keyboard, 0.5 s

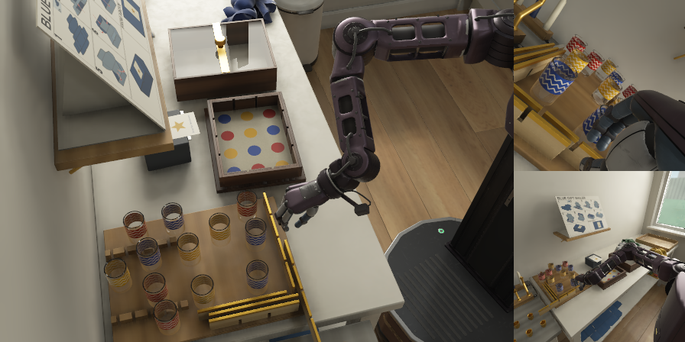R 76 1018 647, -23 97 -6, -94 -24 -23, 15, tips 13 26 104, 20 53 105, 5 53 105, -8 34 56, -18 33 50. Base. Camera 1102, 0 79 61, 100 0 0

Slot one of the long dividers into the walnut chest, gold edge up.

> d6 r28 s33 i1 l2
